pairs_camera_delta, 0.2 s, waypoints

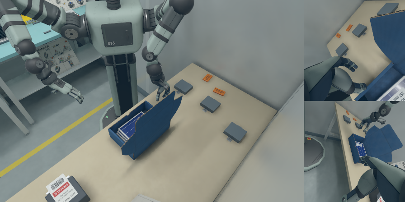R -396 -19 937, -16 63 76, 97 23 2, 81, tips 13 -31 89, 18 110 89, 3 111 91, -11 111 88. L 49 -17 1021, -19 83 52, -65 29 -70, 44, tips 12 -11 105, 20 -68 105, 5 -68 105, -8 -34 55. Base. Camera 1710, 2 -65 -76

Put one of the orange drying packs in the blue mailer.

R: position x=+0 y=+0 z=+0 rotation rx=+0.2 ry=-0.2 rz=+0.0 grip=-1 thumb thumb_x=+0 thumb_y=+0 thumb_z=+0 index index_x=+0 index_y=+0 index_z=+0 middle middle_x=+0 middle_y=-1 middle_z=+1 ring ring_x=+0 ring_y=+0 ring_z=+0 | L: position x=+46 y=-13 z=+25 rotation rx=+0.3 ry=+0.1 rz=-0.3 grip=+3 thumb thumb_x=+0 thumb_y=+2 thumb_z=+0 index index_x=+0 index_y=-1 index_z=+0 middle middle_x=+0 middle_y=+0 middle_z=+0 ring ring_x=+0 ring_y=+0 ring_z=+0 | base forward=+0 left=+0 turn_left=+0.0
